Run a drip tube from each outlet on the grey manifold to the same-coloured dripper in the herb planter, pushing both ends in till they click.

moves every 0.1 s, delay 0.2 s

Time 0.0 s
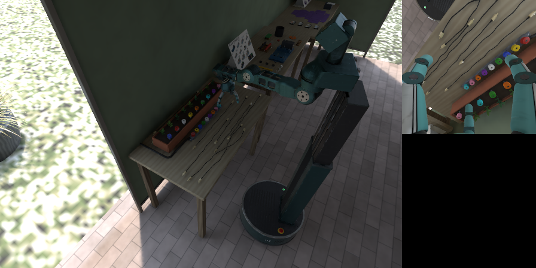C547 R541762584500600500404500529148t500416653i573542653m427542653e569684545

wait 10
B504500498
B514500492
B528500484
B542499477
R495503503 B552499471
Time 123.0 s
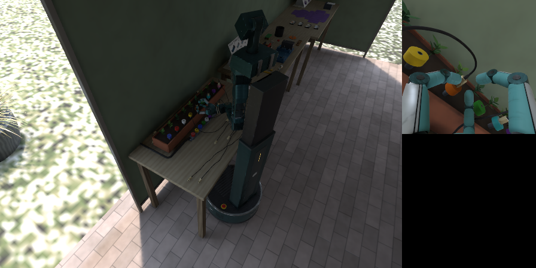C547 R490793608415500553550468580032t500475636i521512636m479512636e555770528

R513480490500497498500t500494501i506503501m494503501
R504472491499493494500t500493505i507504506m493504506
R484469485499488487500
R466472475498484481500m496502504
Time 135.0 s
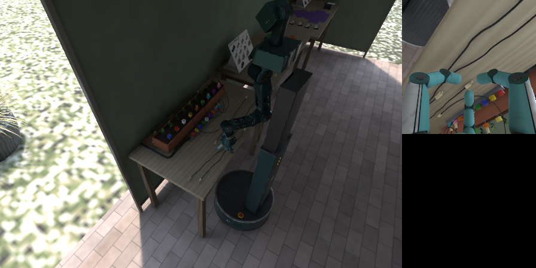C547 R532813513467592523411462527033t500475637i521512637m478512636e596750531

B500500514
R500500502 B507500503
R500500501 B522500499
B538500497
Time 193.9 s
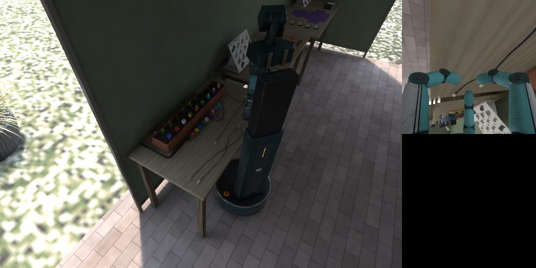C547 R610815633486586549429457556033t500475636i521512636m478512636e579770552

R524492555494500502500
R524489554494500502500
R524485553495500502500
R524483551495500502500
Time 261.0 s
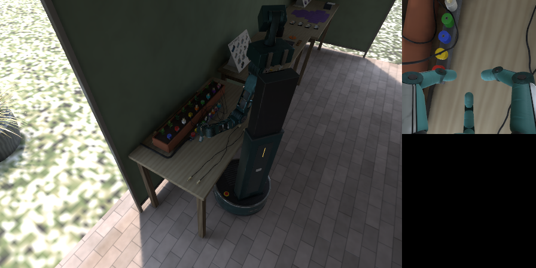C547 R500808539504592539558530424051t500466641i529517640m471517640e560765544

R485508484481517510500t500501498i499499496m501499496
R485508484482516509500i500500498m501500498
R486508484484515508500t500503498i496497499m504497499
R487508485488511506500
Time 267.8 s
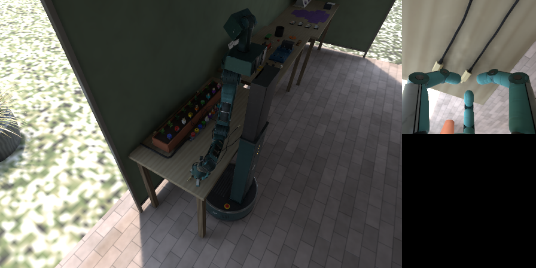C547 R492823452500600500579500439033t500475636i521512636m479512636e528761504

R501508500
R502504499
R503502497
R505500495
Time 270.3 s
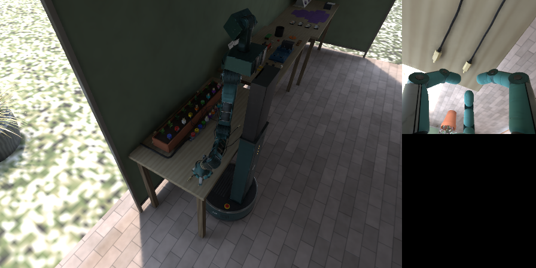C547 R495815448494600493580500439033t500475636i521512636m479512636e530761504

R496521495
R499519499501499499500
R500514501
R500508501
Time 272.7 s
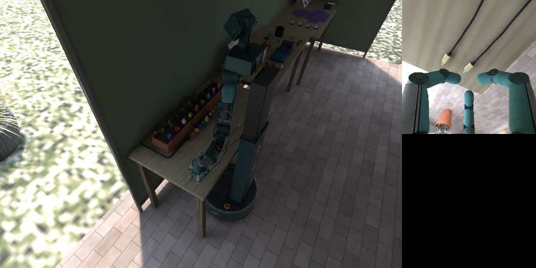C547 R490814452494599492583500445033t500475636i521512636m479512636e530764509

R501506502500504500500
R502513502500509500500
R502516502500512500500
R502517502500511500500
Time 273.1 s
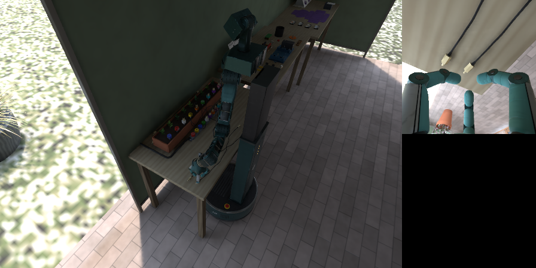C547 R491815452494599492582500443033t500475636i521512636m479512636e530764509

R502519502500507500500
R501521502
R501518502
R500513501
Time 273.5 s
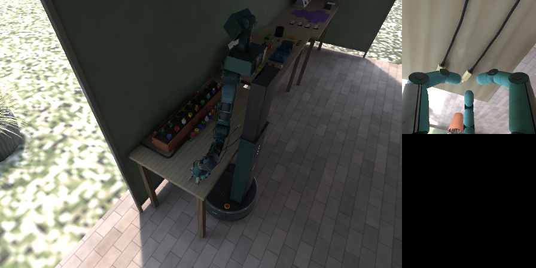C547 R491823453493599493573500432033t500475636i521512636m479512636e529763508

R500508500
R500504499
R500502500
hold
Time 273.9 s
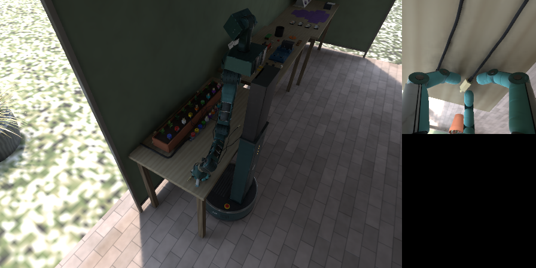C547 R491829453493599493573500432033t500475636i521512636m479512636e529763508

hold
Rt500504500i498499500m502499500
Rt500506500i496498500m504498500
hold
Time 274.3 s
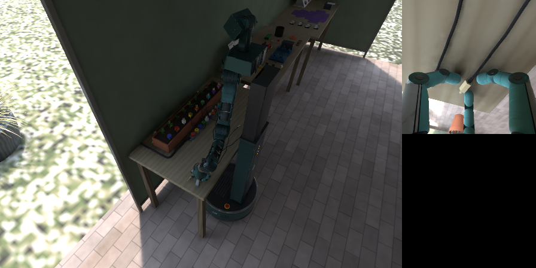C547 R492829453493599493573500432033t500475636i521512636m479512636e529763507

Rt500504500i496498500m504498500
Rt500503500i496498500m504498500
Rt500503500i496498500m504498500
Rt500504500i496498500m504498500
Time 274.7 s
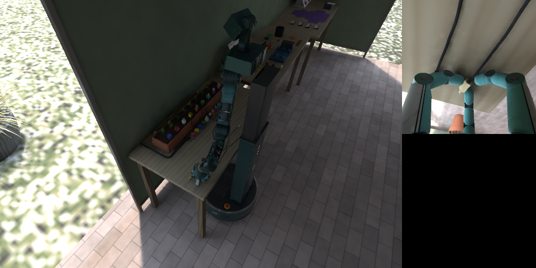C547 R491829453493599493573500432023t500481636i517510636m483510636e529763508

Rt500499500i496498500m499500500
Ri498499500
Rt500504498i495497497m505497497
R500500500t500505498
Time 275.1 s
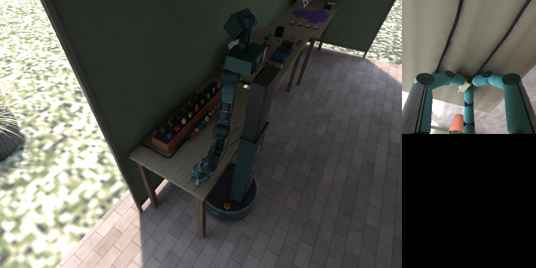C547 R491829453493599493573500432018t500482637i514508637m484509637e529763508

R500498500
R500494500m505497498
R500489500t500505497i497498497m505497497
R500484500t500506497i496498497m506497497
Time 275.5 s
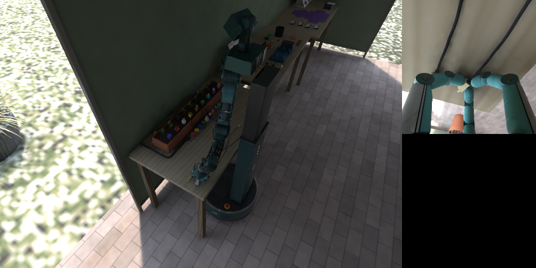C547 R492829453493599493573500432014t500483637i511507635m486508636e529763508

R500480500i495497497m506496496
R500479500t500507496i495497497
R500486500i494497496m507496495
Rt500508495m507496494
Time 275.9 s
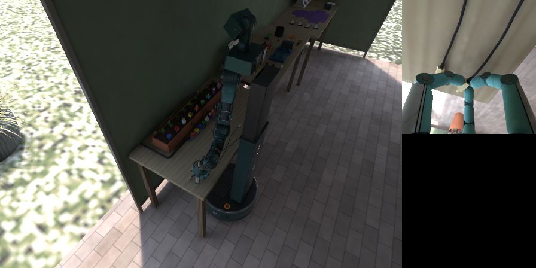C547 R492822453493599493573500432013t500482637i510506635m488507636e529763508

Rt500509495i494496495m508495494
hold
Rt500510494i493496495m509495494
Rt500511493i493496494m509495493
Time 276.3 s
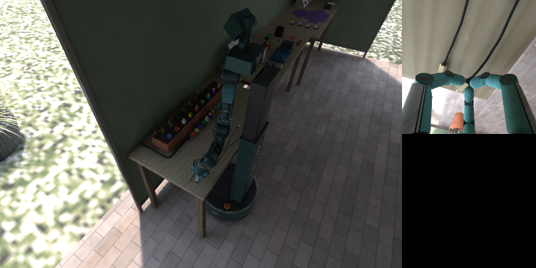C547 R492819453493599493573500432012t500482637i510506635m488507635e529763508

Ri492495494
Rt500512492i492495493m509494492
hold
Rt500513491i492495492m510494491
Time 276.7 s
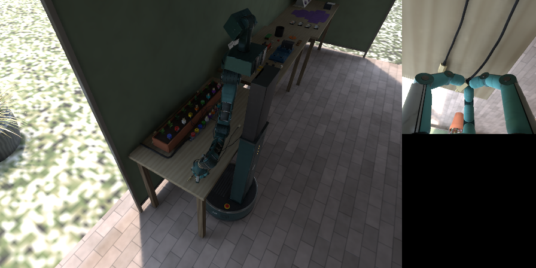C547 R492819453493599493573500432011t500482637i509505635m489506635e529763508

hold
Rt500515491i491494491m511493491
hold
Rt500516490i490493491m511493490
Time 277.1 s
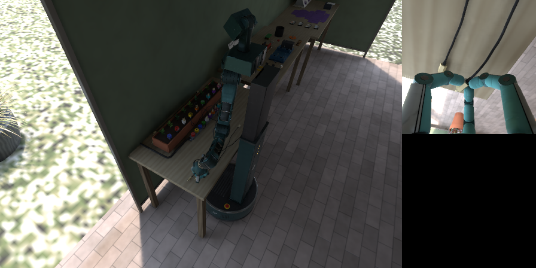C547 R492819453493599493573500432010t500481637i508505634m490506635e529763508

Ri490493490m512492489
hold
Rt500517489i489492489m512491488
Ri489492489m513491488
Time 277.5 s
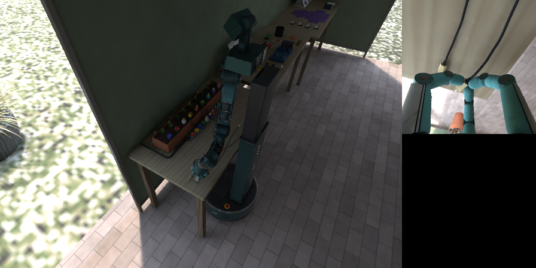C547 R492819453493599493573500432009t500481637i507504634m490506635e529763508

Rt500519488i489492488m513491487
Ri489492488m513490487
Rt500520487i488491487m514490486
Rt500520486i488491486m514489485
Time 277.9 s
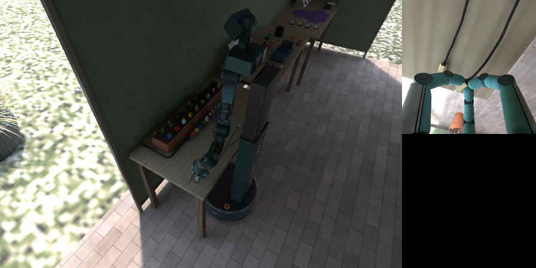C547 R492819453493599493573500432009t500481637i507504634m491505635e529763508

R498498500499501499500i487490486m515489485
R491491502494503496500t500521486i484491483m518490482
R483484505489505493500
R475479512483506489500t500522485i483490482m519489481
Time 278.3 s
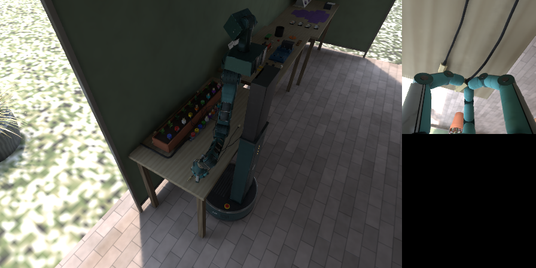C547 R491819453494599491572498431008t500481637i507504634m491505635e529763508

R471476519479507487500
R470474526476508488500t500523484i483490481m519489480
R472472531475508489500t500524484i482490480m520489479
R476470538474508490500
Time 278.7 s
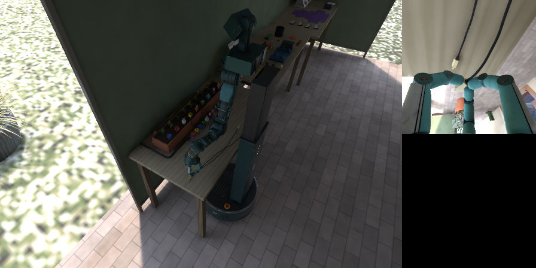C547 R481809458507594466563469429007t500481637i506504634m492505635e525765517

R481468543474508491500t500525483i482489479m520488478
R487466547474508493500t500525482i481489478m521488477
R492465549474509495500
R498465550474509497500t500526481i480489477m522487476
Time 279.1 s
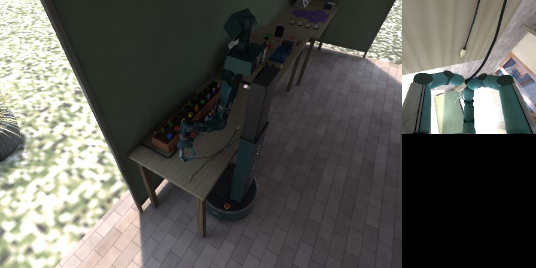C547 R472796474513573433549436440007t500481637i506503634m492505635e525769531

R503465549474510498500
R508464547474511499500
R511465545475512500500t500526480i480489476m522487474
R512467542475513500500t500528480i479488475m523487474
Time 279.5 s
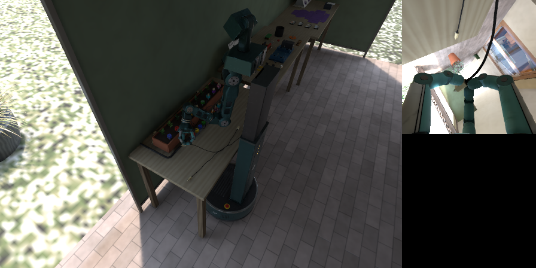C547 R471780494503542409539416462007t500481637i506503634m492505635e534771541

R512468540475515501500
R511469537476516501500
R510471536477517501500
R508474535477517501500
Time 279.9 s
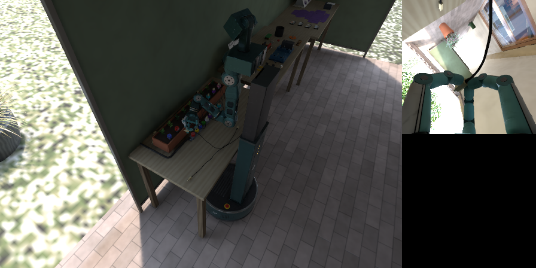C547 R476765512483508402536408486007t500481637i505503635m492505635e545771540

R506477535477518501500
R505480535477518501500
R505482536478519500500
R505485537478519500500
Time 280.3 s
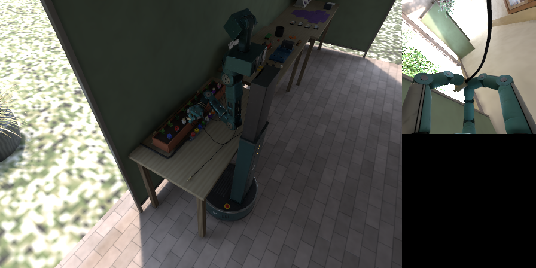C547 R479753527459477412537408507007t500481637i505503635m492505635e550770532

R504488538478519500500
R504492539478518499500
R505495540478518498500
R506498541478518498500
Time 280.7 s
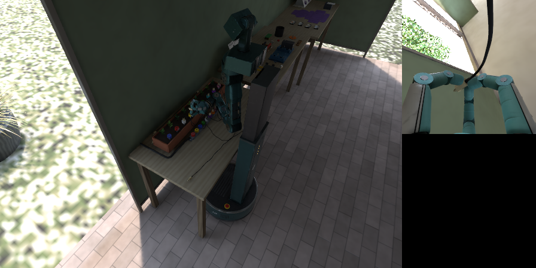C547 R481746543438452438542413525007t500481638i505503635m492505635e549769524

R506501542478518498500
R506504543477518497500
R507508543477517497500
R508512543477516497500
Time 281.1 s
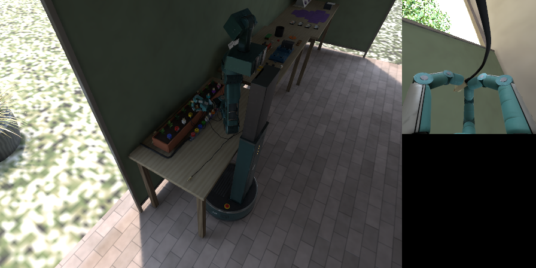C547 R483745562424440473548422539007t500481638i505503635m492505635e545768519

R509515543476516496500
R510518543476515496500
R510521542475515496500
R511524542475514496500
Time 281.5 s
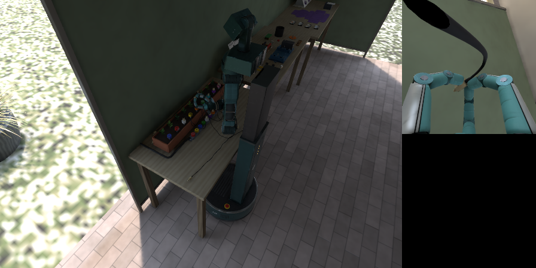C547 R487751581420442513555435552007t500480638i505503635m492505635e540767517

R512527541475514495500
R512530541476514495500
R512532541475514495500
R513534541475514495500
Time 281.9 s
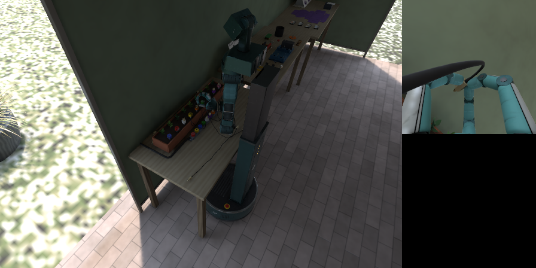C547 R492762600423457547563452560007t500480638i505503635m492505635e537768518

R512536540476514494500
R509536539478514494500
R504534535482512495500
R497527528488508496500
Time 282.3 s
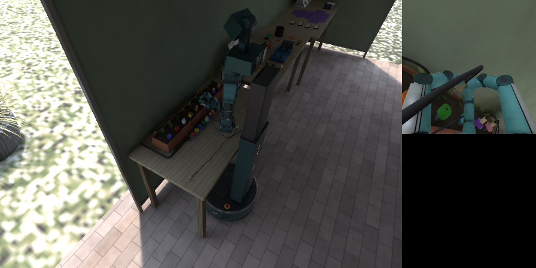C547 R497777618433484572573468561007t500480638i505503635m492504635e537769522

R491519519493505497500
R493510509
hold
hold
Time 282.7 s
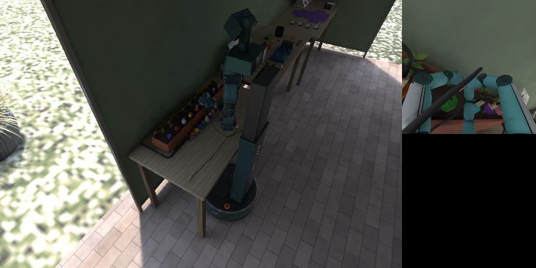C547 R496788629441499581578474557007t500480638i505503635m492504635e540770527

hold
hold
hold
hold
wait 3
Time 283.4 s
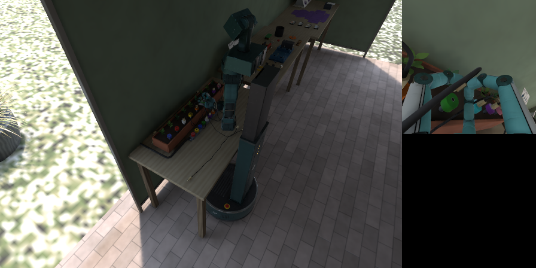C547 R496788628441499581578474557007t500480638i505503635m492504635e540770528

hold
hold
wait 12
R504501502499500499500
R507503504498501498500
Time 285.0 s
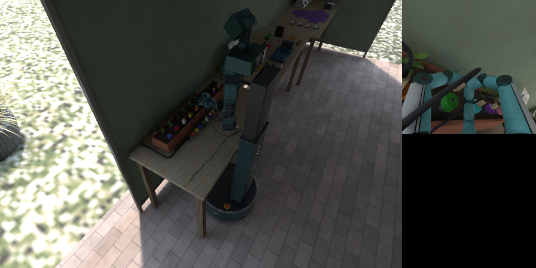C547 R496788628441499581578474557007t500480638i505503635m492504635e540770528

R506506503499501499500
R502508501
R499507499
R498503497
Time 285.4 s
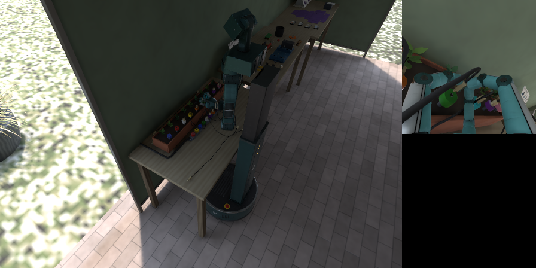C547 R498790629441501581578474557007t500480638i505503635m492504635e540770528

R496501493
R496500491
R496500493
R497500495
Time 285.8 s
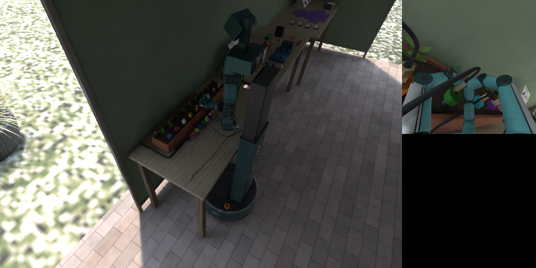C547 R497791628441501581578474557007t500480638i505503635m492504635e540770528

R497501495
R498502494
R499499498
R501495503
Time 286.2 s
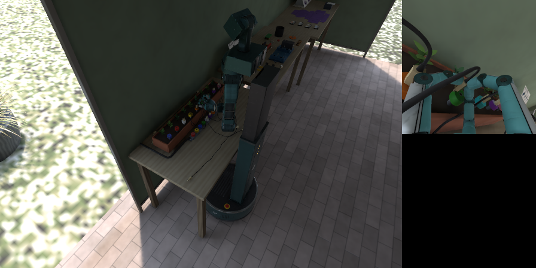C547 R495792625442501581578474557007t500480638i505503635m492504635e540769525

R503491506
R504489507
R505491509
R505494510
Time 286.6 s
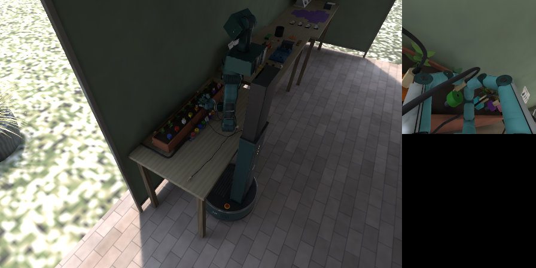C547 R496789626441501581578474557007t500480638i505503635m492504635e540769525

R504497507
hold
R500500501
hold
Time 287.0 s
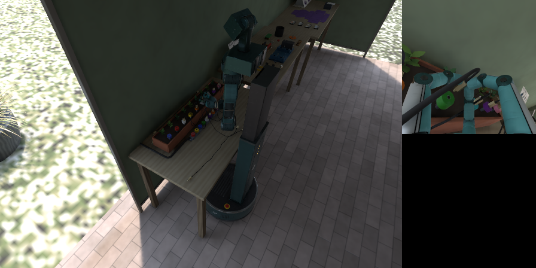C547 R498787629441501581578474557007t500480638i505503635m492504635e540770528

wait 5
R494503499500500498500
R488507498500500497500
R489510498
R494510499500500499500
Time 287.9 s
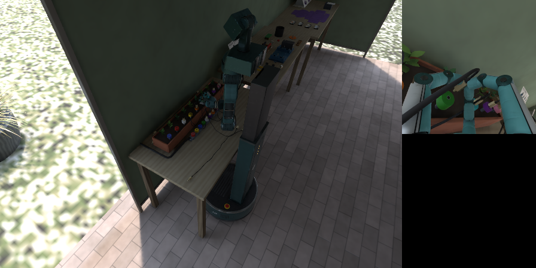C547 R497787629442502581578473557007t500480638i505503635m492504635e540770528

R499507500
R504504500
R511502501
R517500502
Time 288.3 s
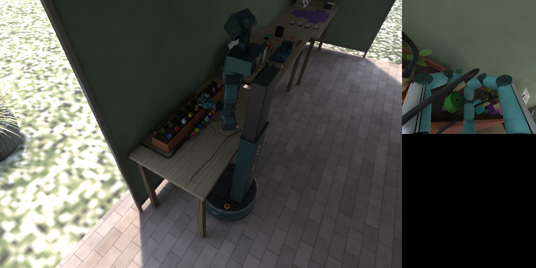C547 R494791629442503581577471557007t500480638i505503635m492504635e541770528

R522499503
R524500504
R524502504
R522503503
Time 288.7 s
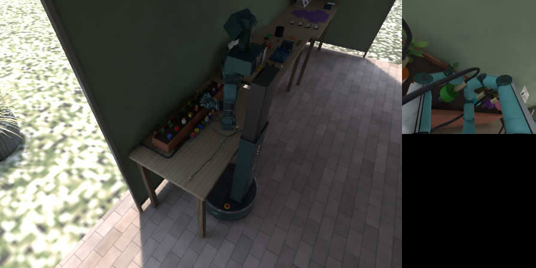C547 R501791629441503581577471557007t500480638i505503635m492504635e539770529

R517504503
R510504502
R502498500
R495490499
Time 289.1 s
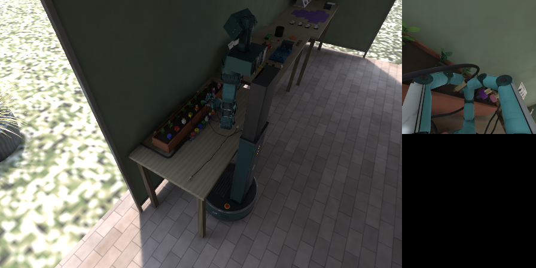C547 R510792631441503581577471557007t500480638i505503635m492504635e538770533

R486487498
R479488497
R474491496
R473493496
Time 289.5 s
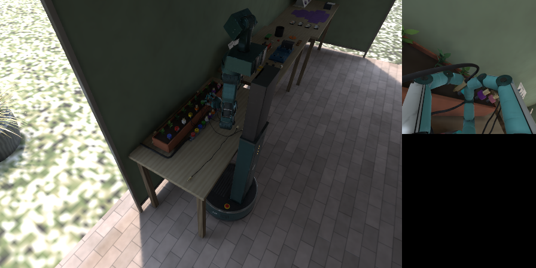C547 R508790631442503581577471557007t500480638i505503635m492504635e538770531

R482497497
hold
hold
hold
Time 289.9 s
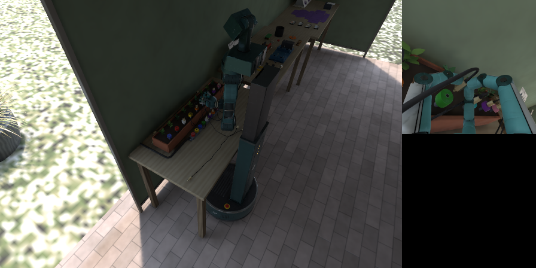C547 R498787629442503581577471556007t500480638i505503635m492504635e540770527

hold
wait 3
R500501500
R500506500502500500500
R501512500504500499500
